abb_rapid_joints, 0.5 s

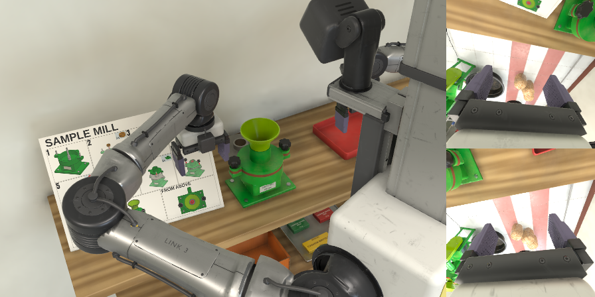R joints 93 79 -80 135 100 -99 76, 341 -346 241, 0 0 -100, -33 -95 0, 94. L joints 101 26 -86 103 101 -96 59, 482 60 282, 0 0 -100, -32 -95 0, 94. Torso joints 340. Base. Camera -194 603 1026, 57 -52 -64, -70 -72 -5
T_ROB_R: MoveAbsJ [92.9,79.4,-79.8,135.1,99.7,-98.8,75.6], vmax, fine, tool0;
T_ROB_R: g_MoveTo 94.0;
T_ROB_L: MoveAbsJ [100.8,25.8,-86.5,102.8,101.4,-95.9,58.9], vmax, fine, tool0;
T_ROB_L: g_MoveTo 94.0;
Set_torso [340.4];
Set_base [0.0,0.0,0.0];

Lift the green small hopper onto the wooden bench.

T_ROB_R: MoveAbsJ [90.2,67.0,-79.2,127.6,96.8,-98.7,47.0], vmax, fine, tool0;
T_ROB_L: MoveAbsJ [90.8,18.6,-79.7,90.8,103.8,-83.0,53.8], vmax, fine, tool0;
Set_base [0.1,-0.1,0.0];
